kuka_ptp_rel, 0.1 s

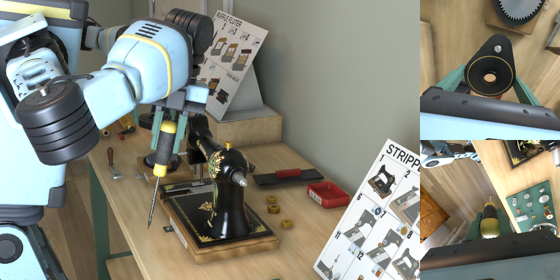R joints 121 95 -91 134 -69 115 -32, 216 -418 287, -22 0 -97, 94 -26 -22, 29. L joints 72 59 -73 124 -108 91 -26, 361 266 103, 0 0 -100, -100 -2 0, 100. Torso joints 504. Base. Camera -50 -1450 696, 30 89 -35, 95 -32 0

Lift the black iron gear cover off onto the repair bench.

R: GRIP(0.0)
L: PTP_REL {A1 -1.98, A2 0.08, A3 -0.92, A4 -1.60, A5 -2.09, A6 -2.37, A7 -1.16}
L: GRIP(89.7)
